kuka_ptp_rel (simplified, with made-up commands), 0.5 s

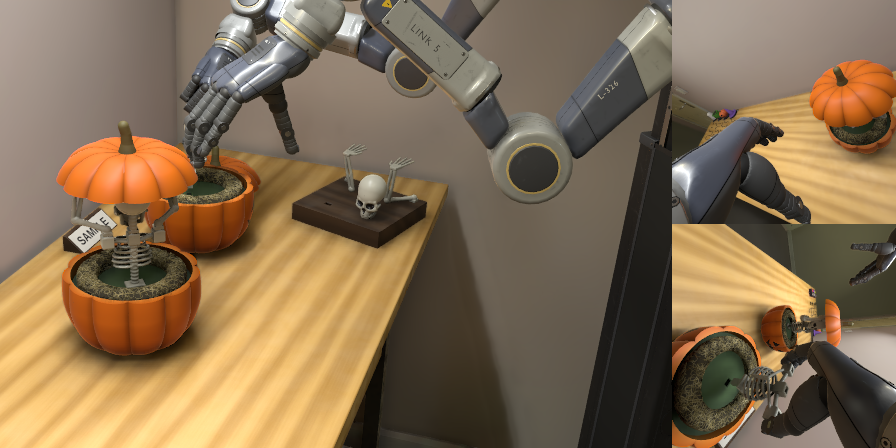R joints 45 39 -9 58 55 -88 -129, 562 -419 203, 58 -8 -81, 15 99 0, 78, tips 15 1 125, 24 94 125, 7 94 125, -10 43 56, -22 42 51. L joints -20 47 -5 81 -11 -93 20, 591 24 341, 0 0 -100, -100 0 0, 96, tips 15 12 123, 21 -106 124, 4 -106 125, -13 -107 122, -28 -104 102. Torso joints 711. Base. Camera 856 1024 737, -33 -84 -43, -94 33 6

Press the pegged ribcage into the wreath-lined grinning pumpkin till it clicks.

R: PTP_REL {A1 -0.37, A2 0.45, A3 -0.27, A4 -1.67, A5 -0.57, A6 0.86, A7 -0.49}
R: GRIP(63.0)
